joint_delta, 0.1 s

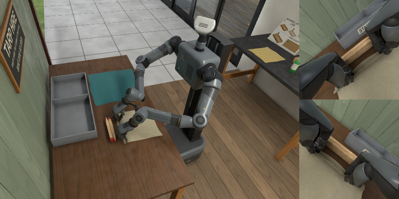R joints 56 26 -70 84 25 -69 80, 642 25 16, 1 6 -100, 100 -5 1, 0, tips 16 38 124, 24 51 125, 6 49 124, -13 48 121. L joints 38 44 -48 92 38 -56 40, 660 161 16, -1 -6 -100, -98 20 0, 0, tips 16 -38 124, 24 -50 125, 6 -50 124, -13 -48 121. Torso joints 623. Base. Camera 932 947 1129, -36 -63 -69, -90 44 7

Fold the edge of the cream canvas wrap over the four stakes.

R499497497490499505500501t507541477i498475487m500490494r500501500 L500497498492500504497500t507460478i498525487m500511494r500500500 B500500500
